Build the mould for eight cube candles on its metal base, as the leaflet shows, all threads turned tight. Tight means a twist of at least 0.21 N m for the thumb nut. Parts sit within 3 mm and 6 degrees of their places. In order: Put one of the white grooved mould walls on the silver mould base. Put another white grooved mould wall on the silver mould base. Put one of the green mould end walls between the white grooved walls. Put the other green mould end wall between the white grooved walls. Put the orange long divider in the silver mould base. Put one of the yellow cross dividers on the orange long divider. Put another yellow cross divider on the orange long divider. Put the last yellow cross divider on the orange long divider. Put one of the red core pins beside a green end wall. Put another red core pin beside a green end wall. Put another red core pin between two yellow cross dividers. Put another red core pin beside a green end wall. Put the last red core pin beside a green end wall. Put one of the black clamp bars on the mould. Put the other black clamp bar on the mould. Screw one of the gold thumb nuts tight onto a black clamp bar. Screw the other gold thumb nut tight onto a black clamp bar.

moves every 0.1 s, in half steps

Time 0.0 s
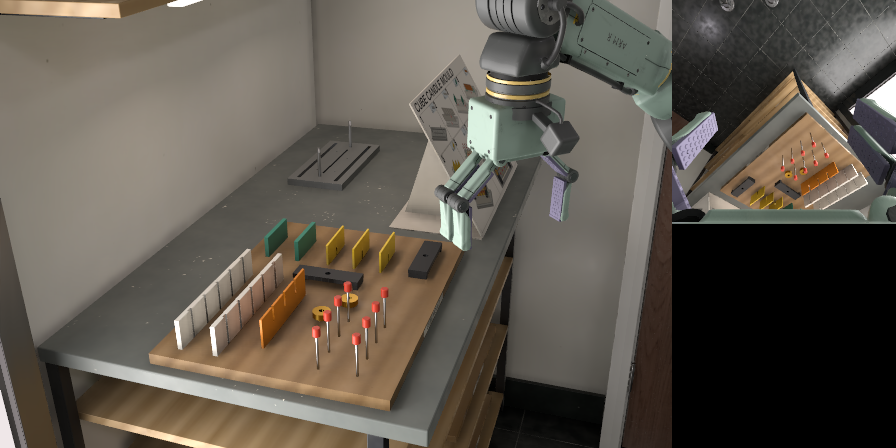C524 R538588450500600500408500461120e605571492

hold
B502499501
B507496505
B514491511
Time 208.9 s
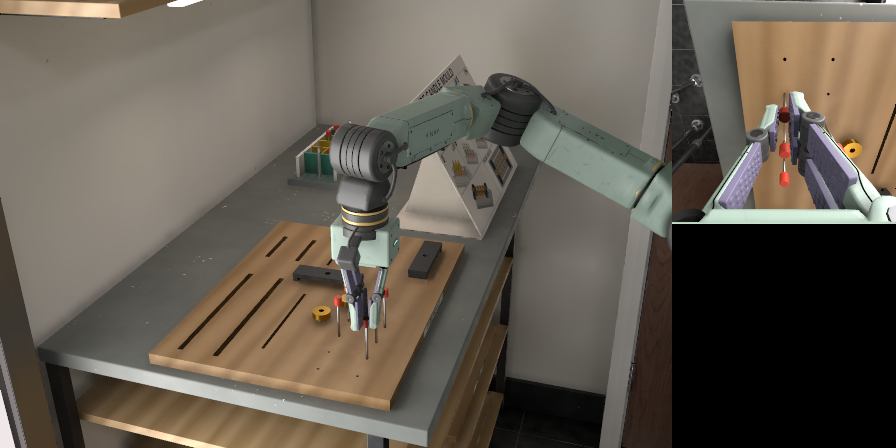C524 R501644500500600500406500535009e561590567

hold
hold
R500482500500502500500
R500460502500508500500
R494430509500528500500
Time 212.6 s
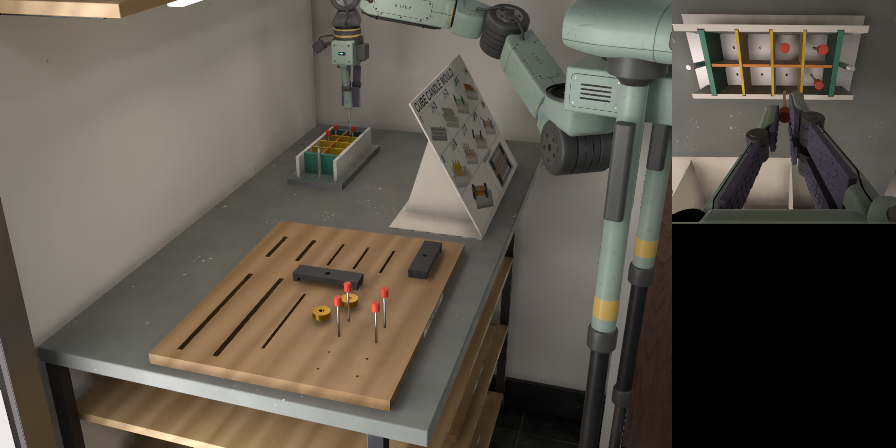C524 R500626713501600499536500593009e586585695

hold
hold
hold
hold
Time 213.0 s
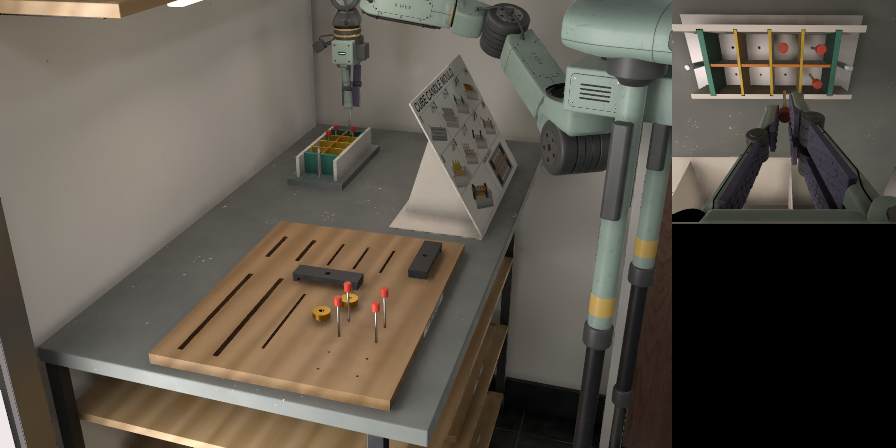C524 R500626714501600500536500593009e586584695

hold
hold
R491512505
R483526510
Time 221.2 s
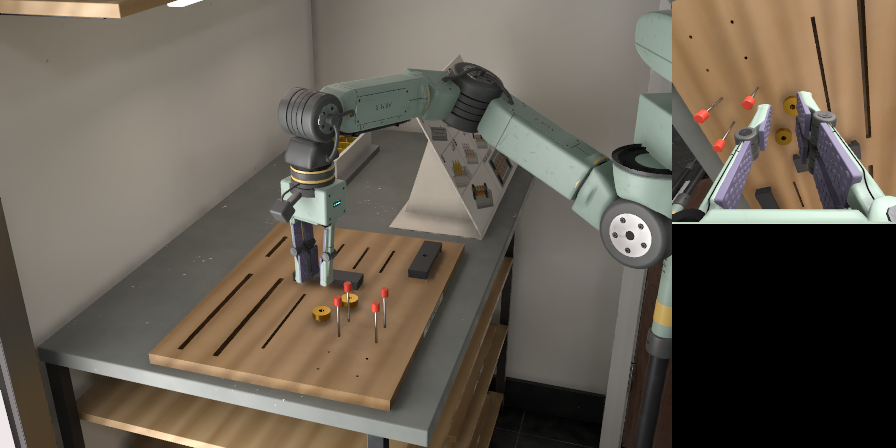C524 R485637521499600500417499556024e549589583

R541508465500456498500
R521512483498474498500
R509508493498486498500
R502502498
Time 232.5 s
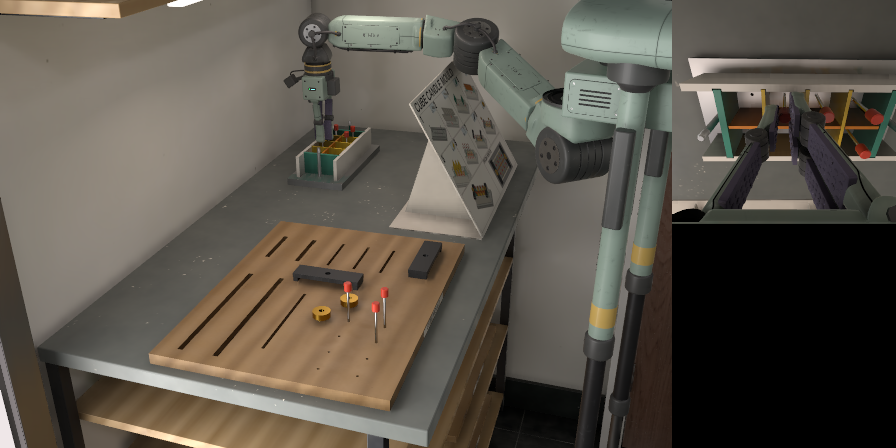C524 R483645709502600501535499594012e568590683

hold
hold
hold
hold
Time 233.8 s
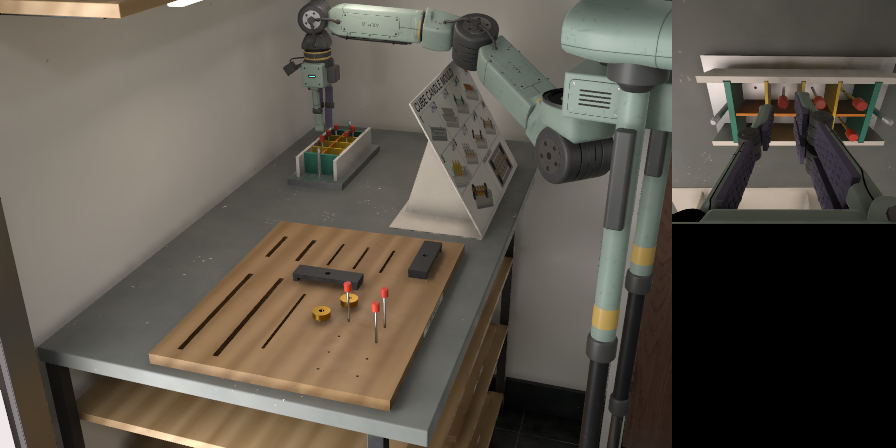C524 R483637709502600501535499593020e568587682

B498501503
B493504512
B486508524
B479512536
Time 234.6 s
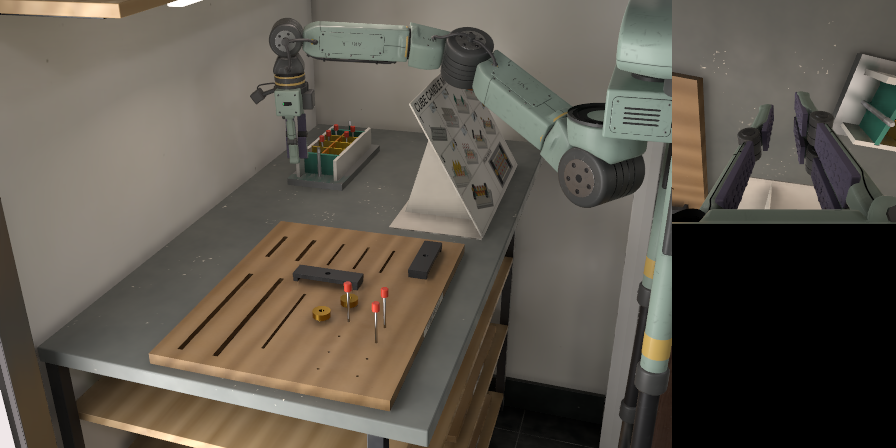C524 R469637649502600501513499599020e558587647

B457522573
B457522573
B458521571
B461520566
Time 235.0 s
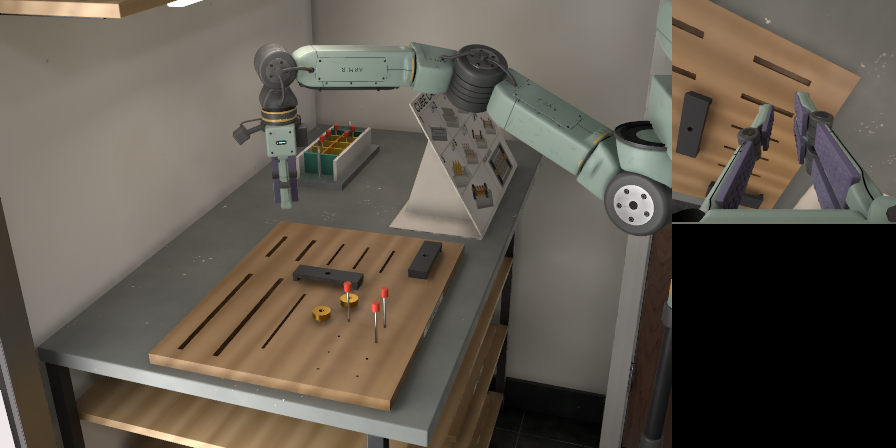C524 R468637596502600502494498600020e555587606

B465518560
B469516553
B476513542
B483510530
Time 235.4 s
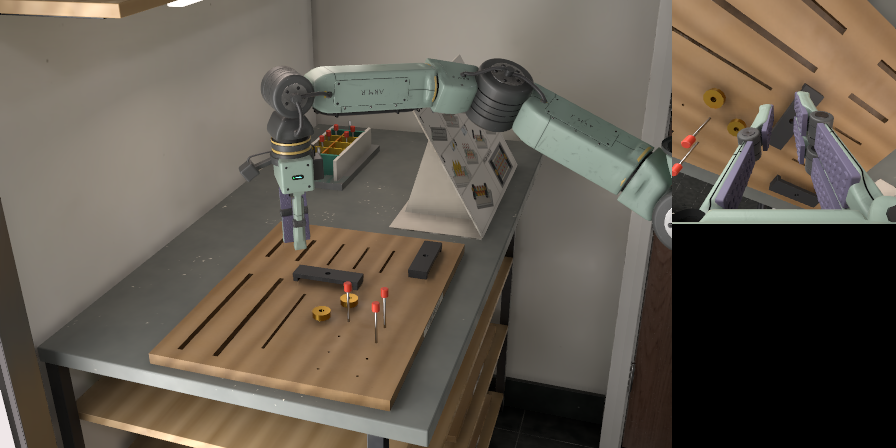C524 R475637550501600502477498597020e560587578

B490506518
hold
hold
R514502484500486500504 B500500500
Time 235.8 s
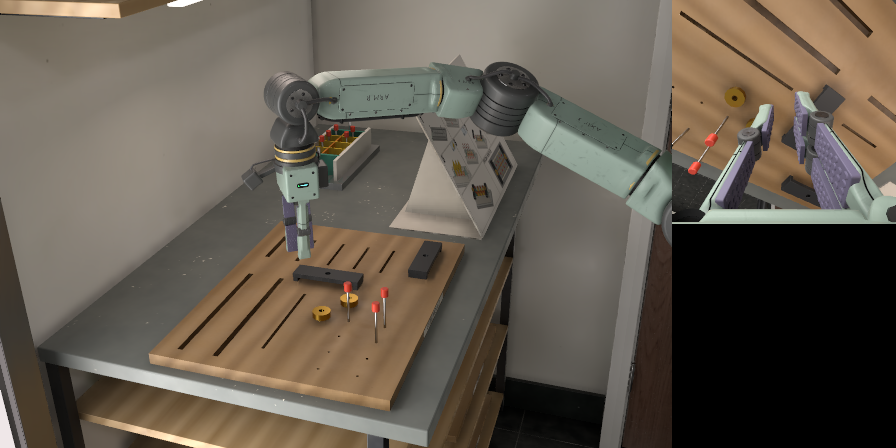C524 R476637545501600502475498597020e561587572

R532500458500468500500e512502520
R551498436498450500500e513506526
R563500422496438497500e513504524
R568502416498432498500
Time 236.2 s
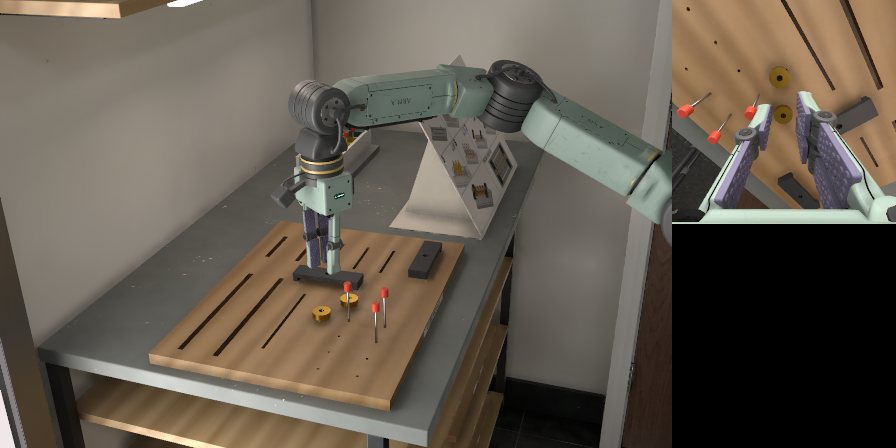C524 R489637530501600501438499579024e564587577

R571500411498428500500
R566500416496432499500
R561502423496440497500
R541508447498458498500
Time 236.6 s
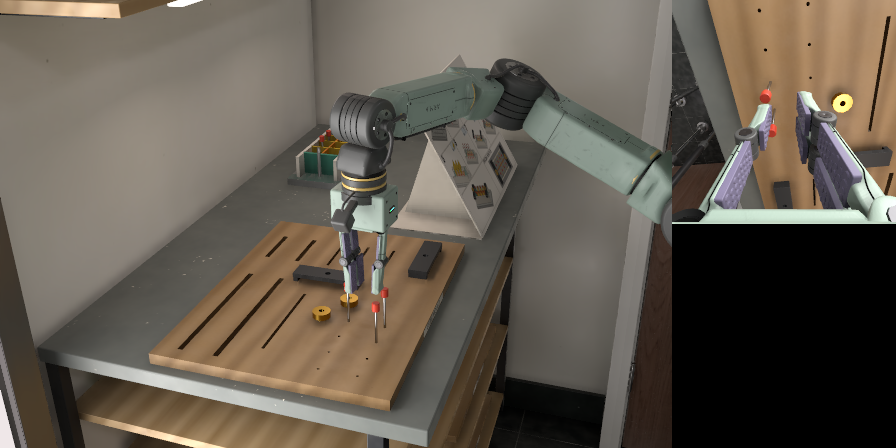C524 R503638513500600500409500541024e565587578

R524510469498474498500
R510508489
R503504496500498500500
R500502500500500500500
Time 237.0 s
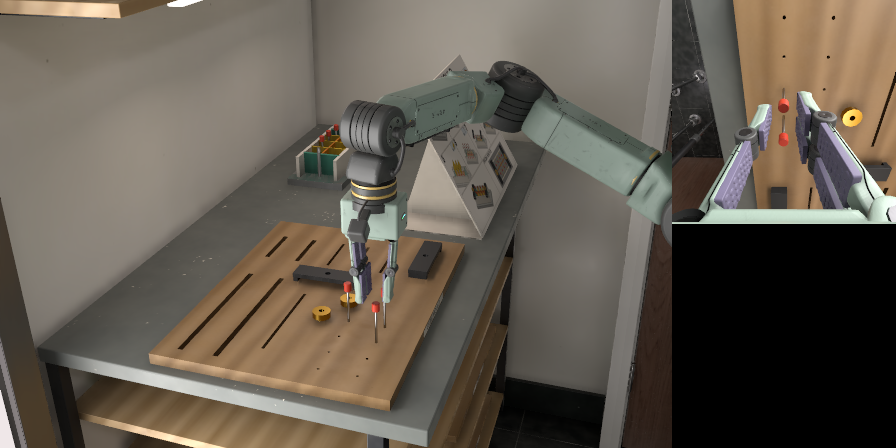C524 R505639511500600501406500535024e564588578

R500500500
R500502500500500500495
R500512500500500500500
R500520500
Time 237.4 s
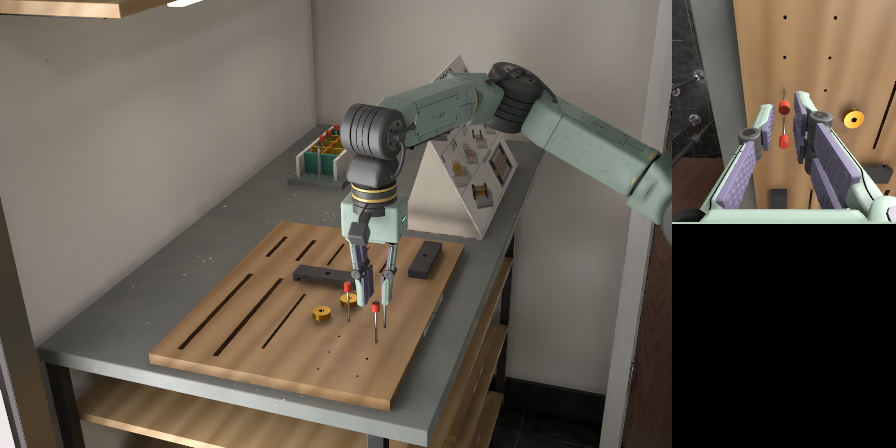C524 R505641511501600500406500534019e564588578

R498522500498500500500
R500518498
R500510500
hold
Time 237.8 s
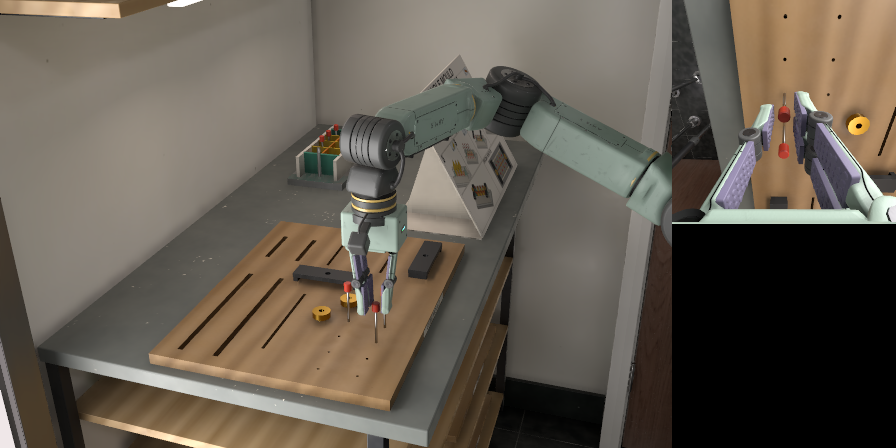C524 R505644511501600500406501534019e564590579

R500500500
R500500500500500500481
hold
hold
hold
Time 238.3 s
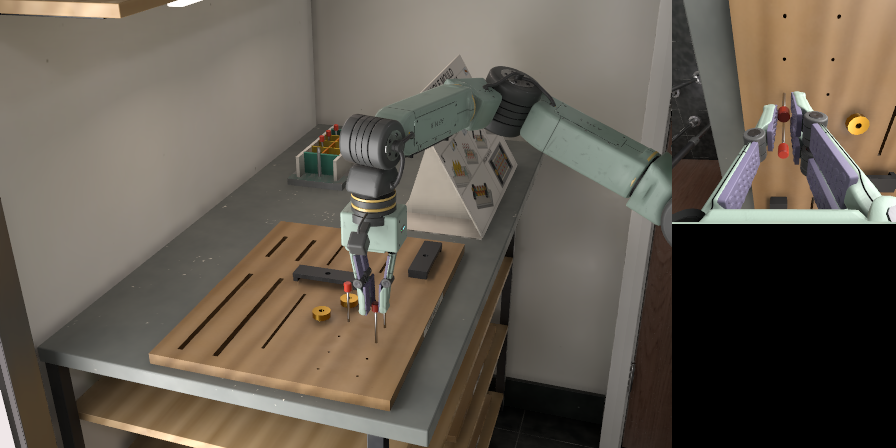C524 R505644511501600500406501534011e564590579

hold
hold
hold
hold
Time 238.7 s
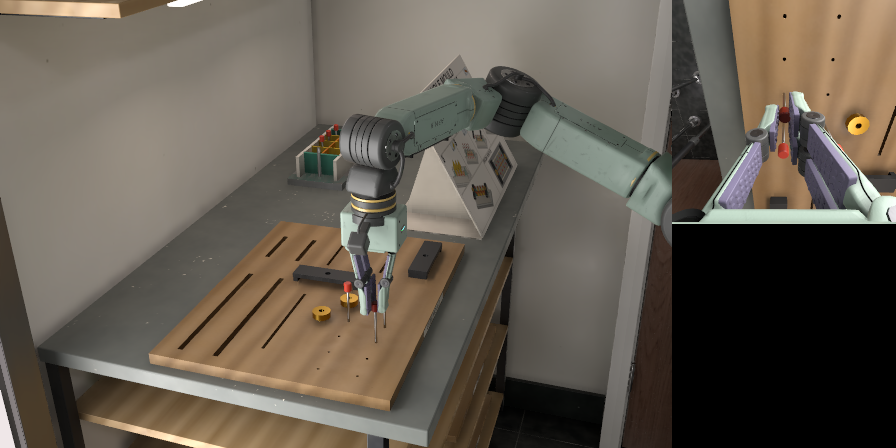C524 R505644511501600500406501534009e564590579

R500482500500504500500
R500460500500510500500
R499432506500526500500e501488492
R494414517500544500500e505482493
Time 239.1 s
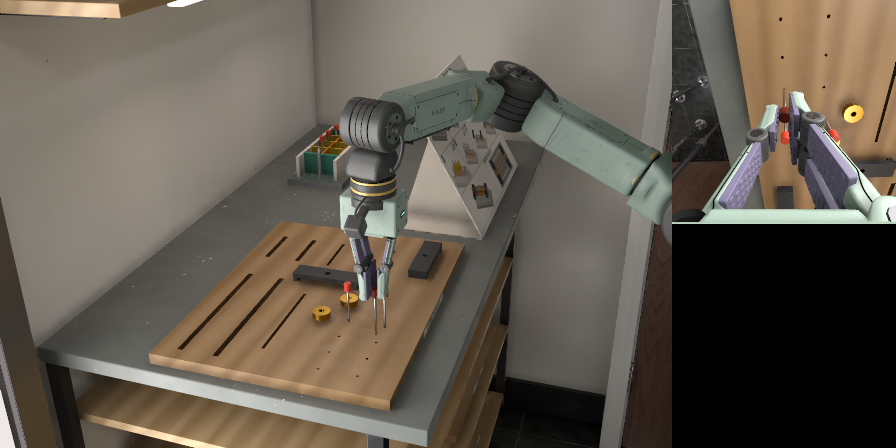C524 R504635511500600499410501543009e564588578

R484414546500556498500
R474428575502560498500
R464460600502562500500
R461492614502560500500
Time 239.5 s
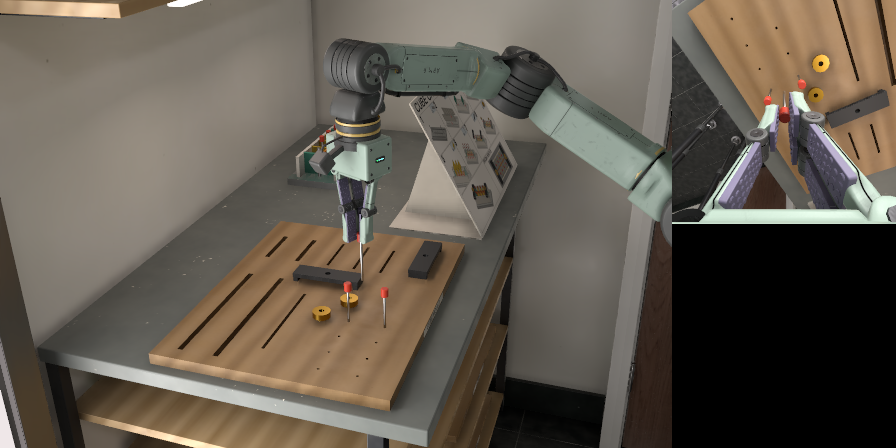C524 R499620525501600500437501578009e568582579

R460510616502560500500
R464516602502556500500
R474524571502540502500
R486528541502520502500
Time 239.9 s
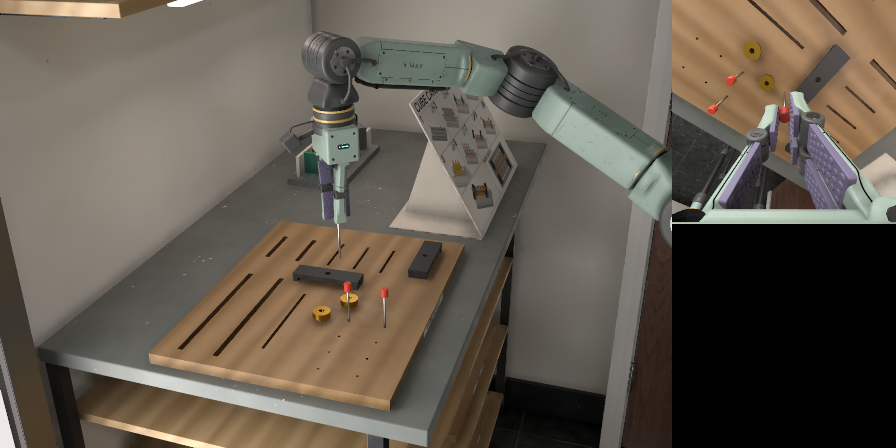C524 R492623546501600500470501595009e571583583

R494518517502508500500
hold
R500500500500500500500
hold
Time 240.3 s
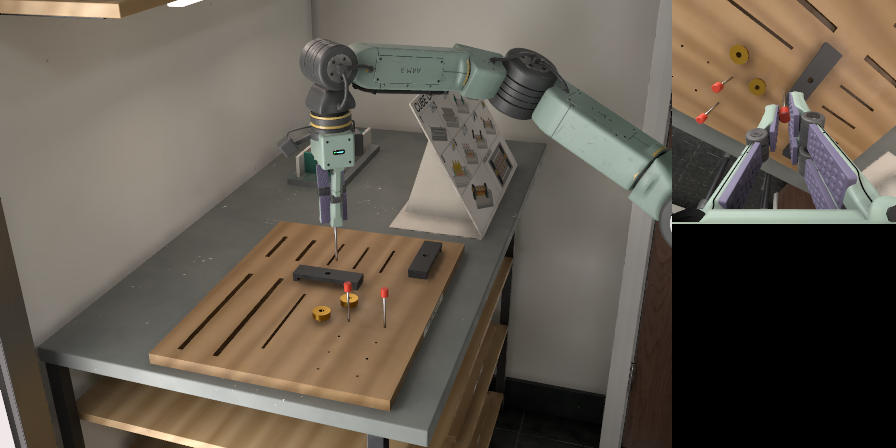C524 R490626549501600500476500597009e571584584

hold
R500500498 B504498494
B510494482
B517489469
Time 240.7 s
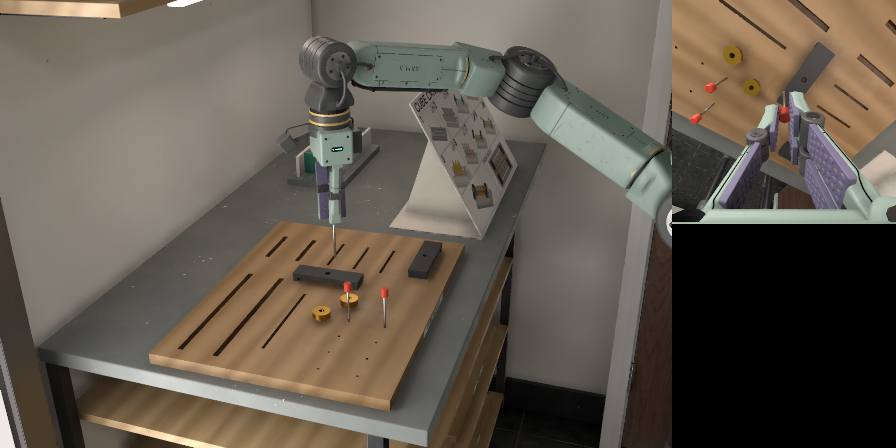C524 R490626552500600500477500597009e570584588

B524484457
B530480447
B534477439
B537475433
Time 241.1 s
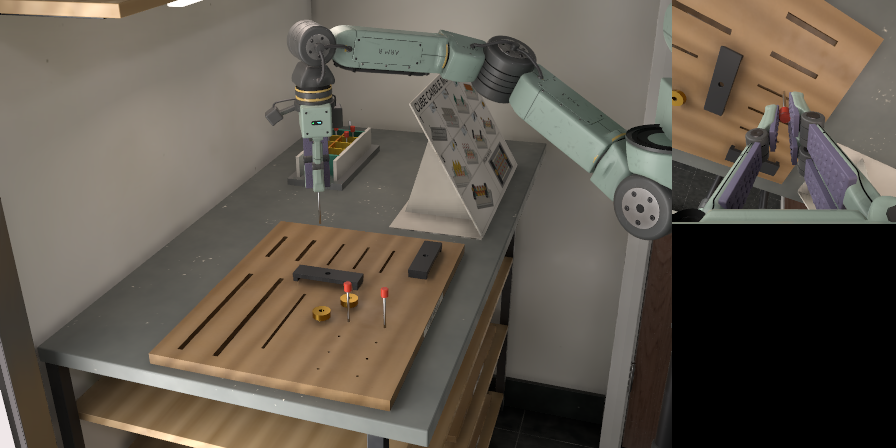C524 R482626593501600500493500600009e568584613

B540473427
B540472426
B540472427
B537474432
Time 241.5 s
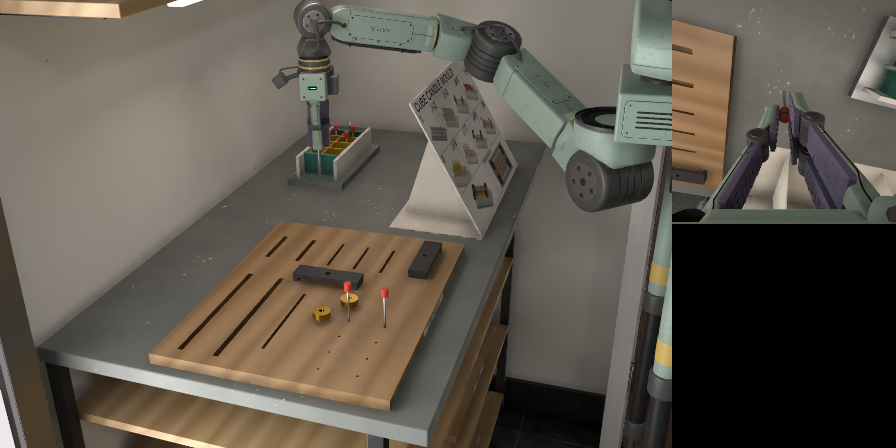C524 R482626643501600500512500599009e571584650

B535476435
B531479442
B526483453
B520487464
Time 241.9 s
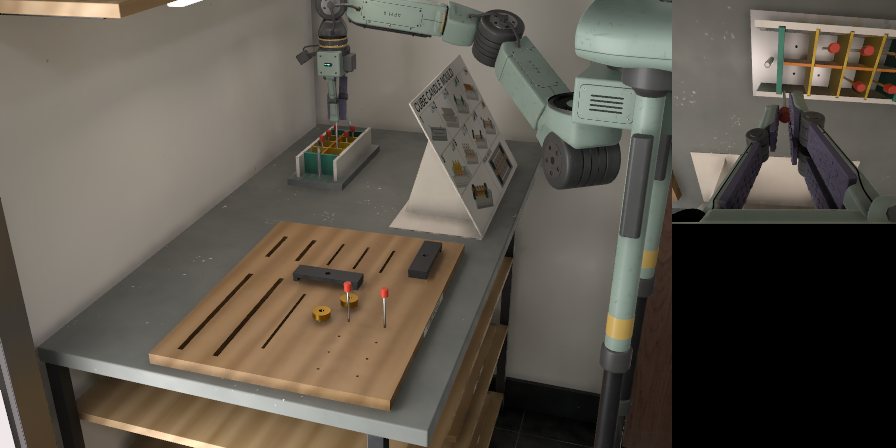C524 R492626690501600499531501595009e580584679

B514491475
B507496487
hold
hold
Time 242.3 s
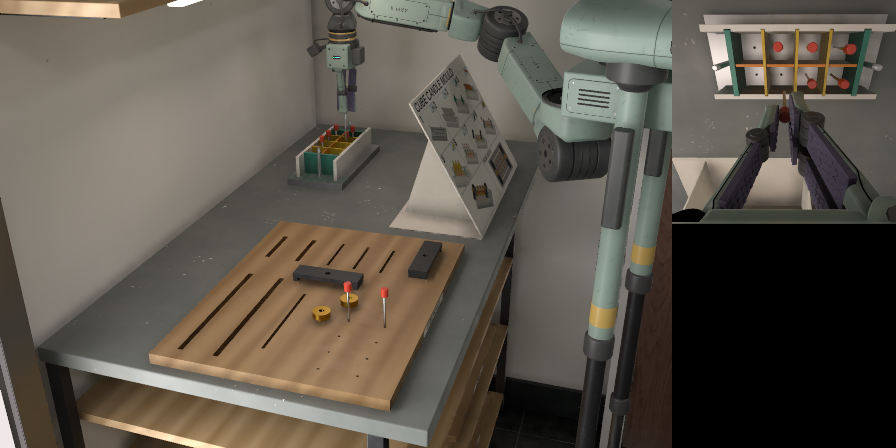C524 R497626705500600499537500593009e583584686

hold
hold
hold
hold
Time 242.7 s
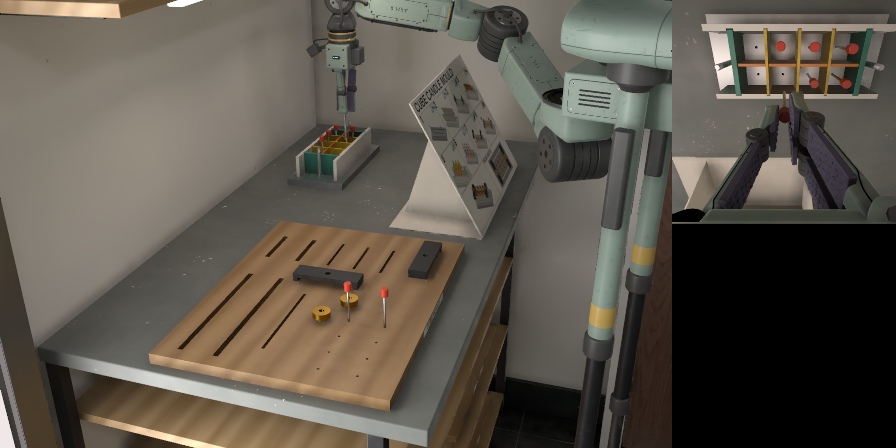C524 R497626704501600500536500593009e583584686

R488512502
R478526505
R481542503
R494552501
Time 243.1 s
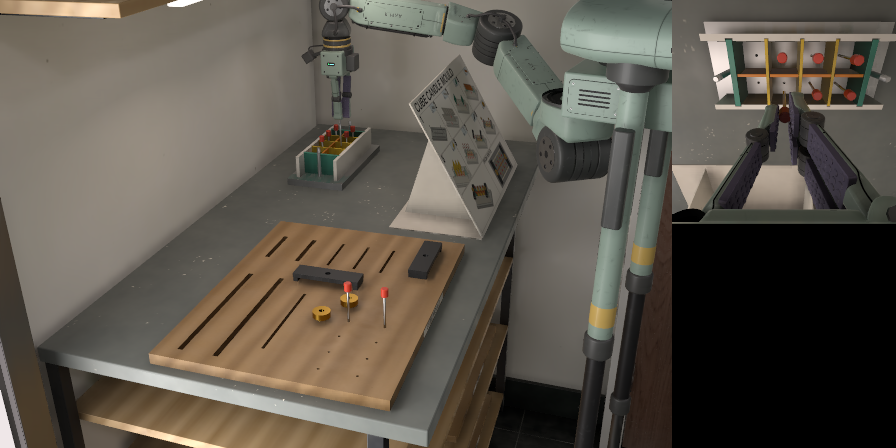C524 R494631705501600500536500593009e580587687

R500544500
R500530500
R500514500
hold
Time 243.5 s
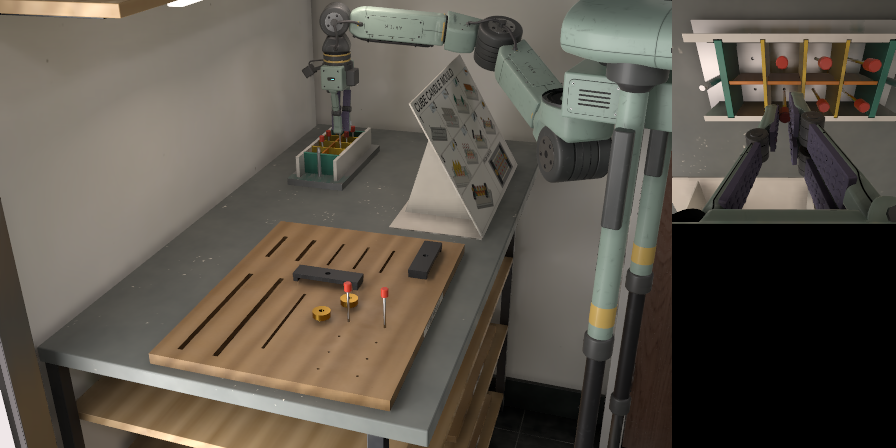C524 R494638705501600500536500593009e581590688

R500500500
hold
hold
R499502498500498500500
R499506498
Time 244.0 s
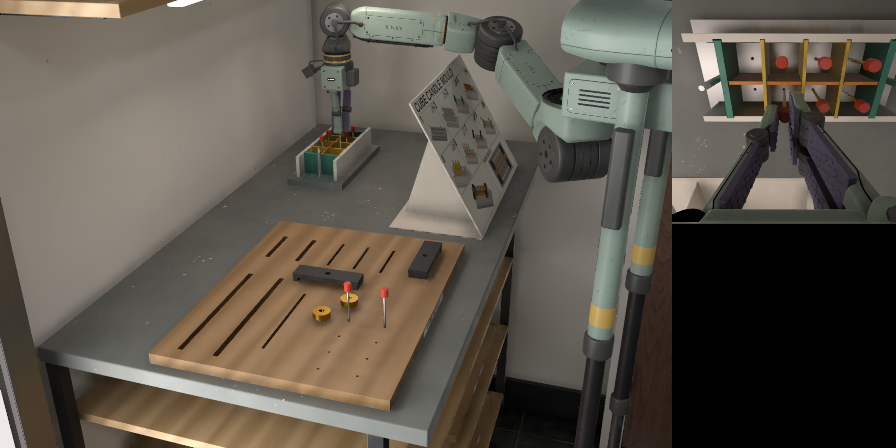C524 R494638705501600500536500593009e581590688

R499508498
R500510500
R501510502
R500510500
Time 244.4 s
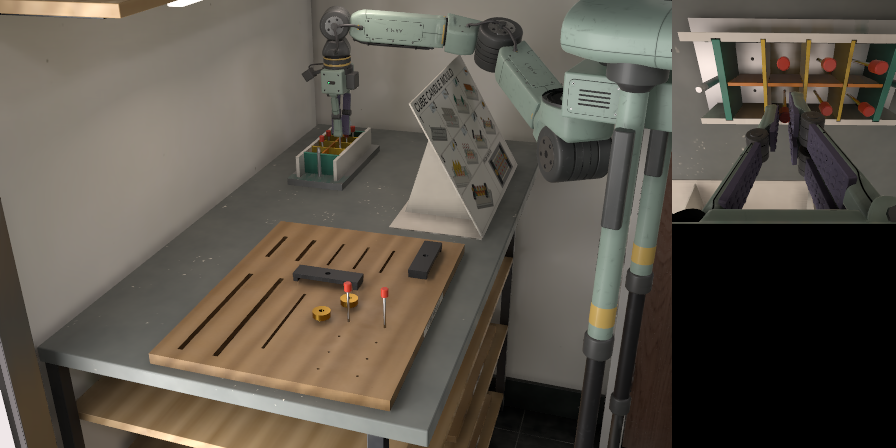C524 R494640705500600500536500593009e581591689

R500510500
R500510500
R500510500
R500512500
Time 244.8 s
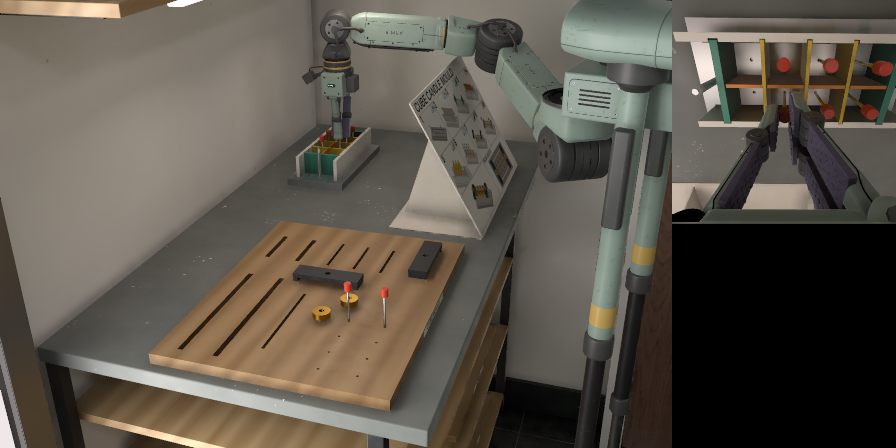C524 R494642705500600500536500593009e582591689

R500500500
hold
hold
hold
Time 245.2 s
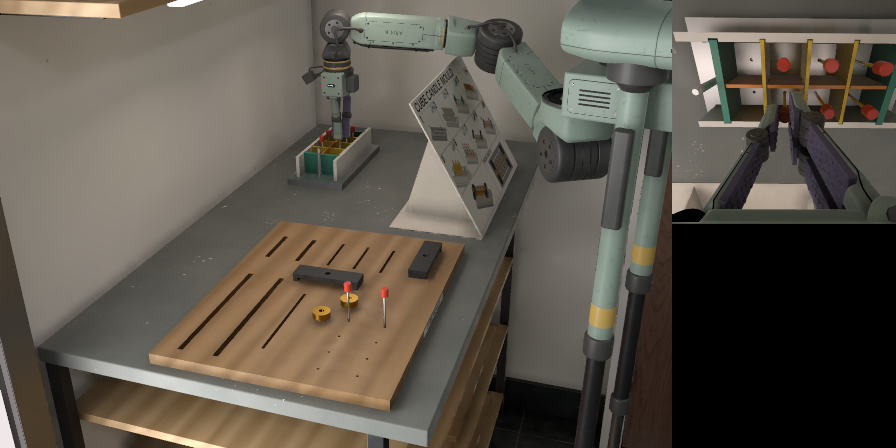C524 R494642705500600500536500593009e582591689

hold
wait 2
R500496500
R500492500
R502494499
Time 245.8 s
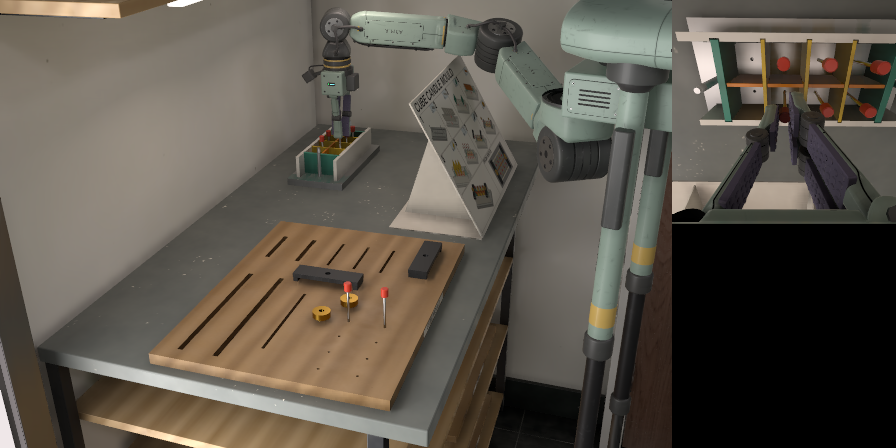C524 R494641705500600500536500593009e582591689

R503498501501502502500
R501502502
R500506500
R500508500
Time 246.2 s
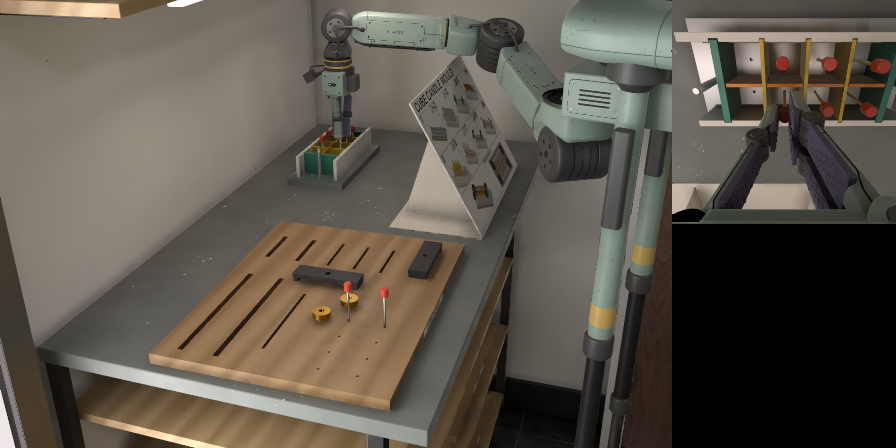C524 R494642705500600500536500593009e582591689

R500510500
R500510500
R500510500
R501510502
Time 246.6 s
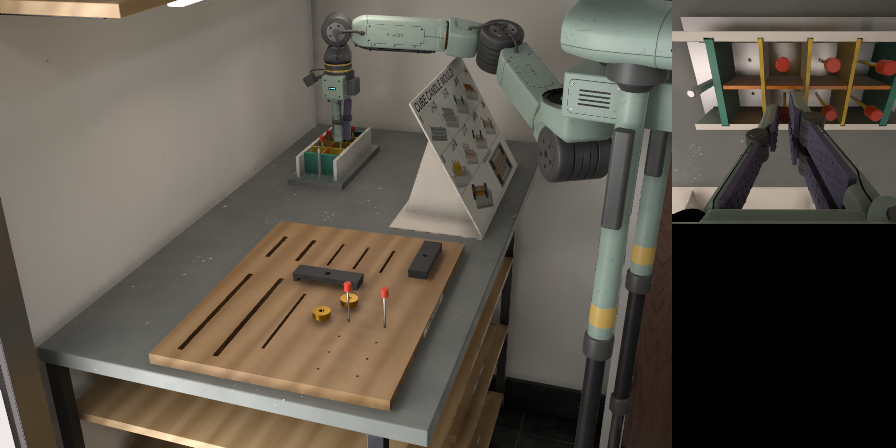C524 R494644705500600500536500593009e583592689

R501508502
R500504500
hold
R500502500
hold
R500502500500500500511
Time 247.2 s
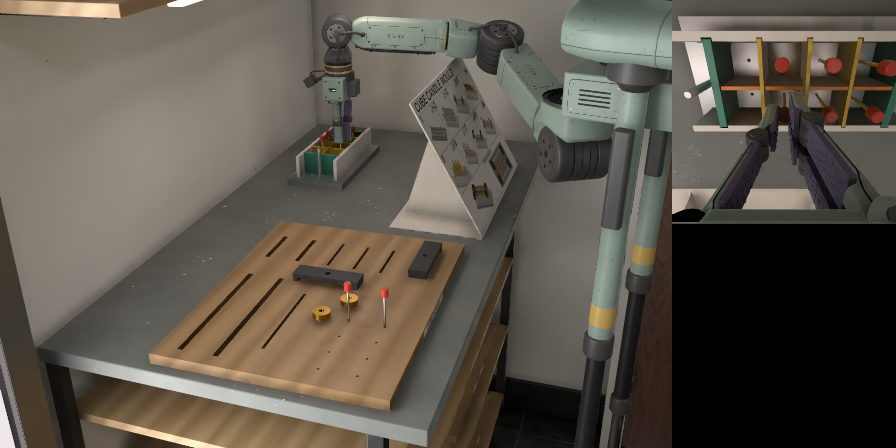C524 R494644705500600500536500593009e583592690

hold
hold
hold
hold
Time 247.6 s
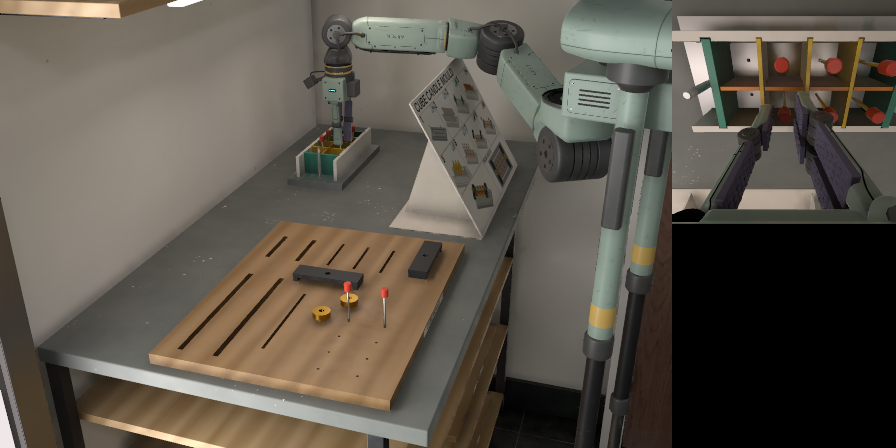C524 R494645705500600500536500593020e583592690

hold
hold
hold
R500482500
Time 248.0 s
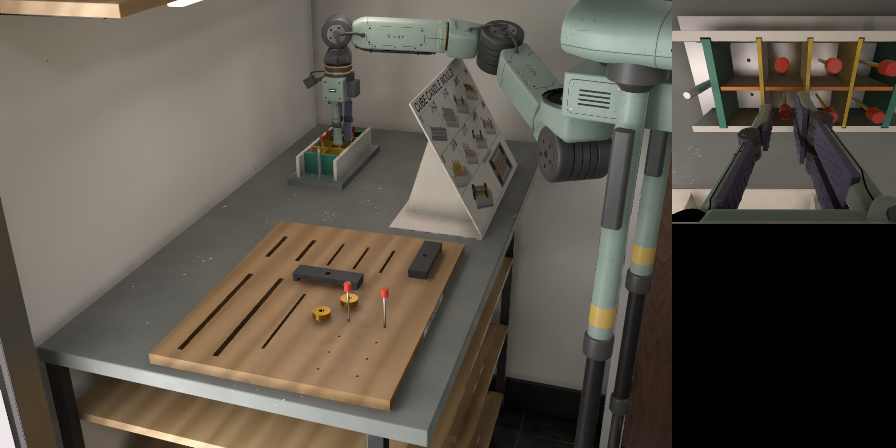C524 R494645705500600500536500593020e583592690

R500466500
R500464500
R500474500
R500484500
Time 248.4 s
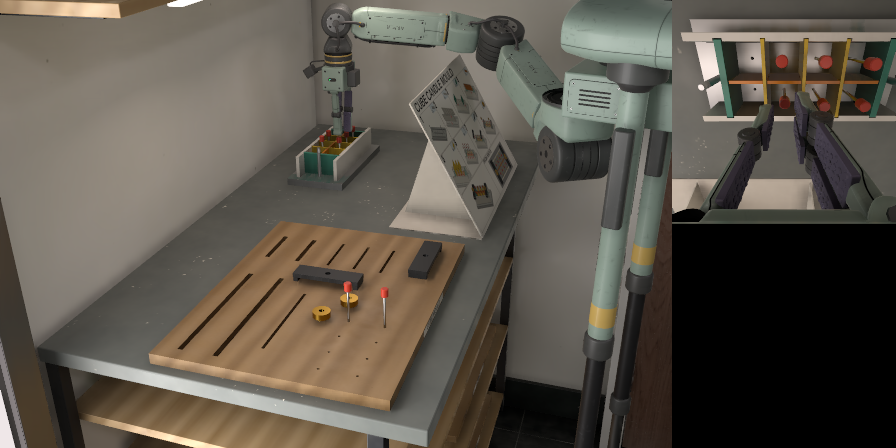C524 R494638705500600500536500593020e582590688

hold
hold
hold
Re502488495
